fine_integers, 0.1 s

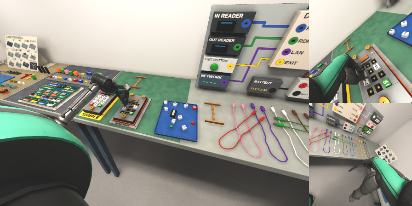R 288 -399 362, -1 1 -100, 94 -34 -1, 96, tips 15 -12 123, 21 106 124, 4 106 125, -13 107 122, -28 104 102. L 463 486 55, 1 -1 -100, -97 -26 0, 0, tips 15 -39 125, 17 -50 125, 6 -44 69, -10 -41 62, -21 -40 56. Base. Camera 96 46 505, 64 43 -64, 54 -84 -3
28810,-39853,36225,-25589,-18032,54,9600,1496,-1205,12306,2111,10566,12424,396,10633,12532,-1254,10669,12162,-2815,10436,10223,46269,48645,5541,24940,-19069,156,0,1471,-3946,12481,1747,-4988,12517,635,-4396,6927,-966,-4093,6160,-2109,-3986,5581,0,0,0

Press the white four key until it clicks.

28871,-39798,36245,-25590,-18035,63,9600,1492,-1200,12307,2113,10562,12425,393,10631,12533,-1256,10666,12164,-2816,10434,10224,46271,48642,6112,24911,-19052,136,990,1471,-2646,12481,1447,-6788,12617,635,-4396,7427,-967,-4074,6338,-2109,-3986,5881,-2,3,3
